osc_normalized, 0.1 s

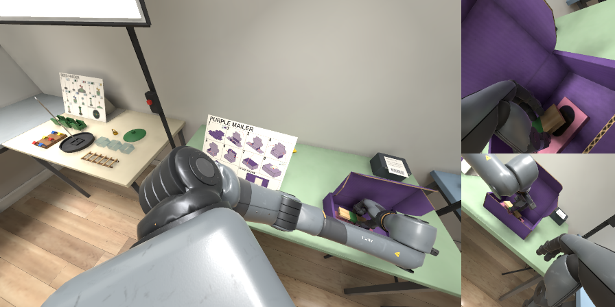R 573 -293 172, 0 0 -100, 68 73 0, 96, tips 17 -10 123, 29 104 124, 6 104 125, -18 103 121. L 656 45 49, -7 18 -98, -83 -56 -5, 29, tips 17 -24 123, 25 -68 124, 6 -70 126, -14 -43 56. Base. Head 62 46. Camera 88 71 670, 33 61 -72, 88 -47 0

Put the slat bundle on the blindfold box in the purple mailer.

[0.000, 0.000, 0.000, 0.000, 0.000, 0.000, -0.99, 0.000, 0.000, 0.000, 0.000, 0.000, 0.000, 0.000, 0.000, 0.000, 0.000, 0.000, 0.000, 0.000, 0.000, 0.000, 0.000, 0.000, 0.000, 0.71, 0.000, 0.000, 0.000, 0.000, 0.000, 0.000, 0.000, 0.000, 0.000, 0.000, 0.000, 0.000, 0.000, 0.000, 0.000, 0.000, 0.000]
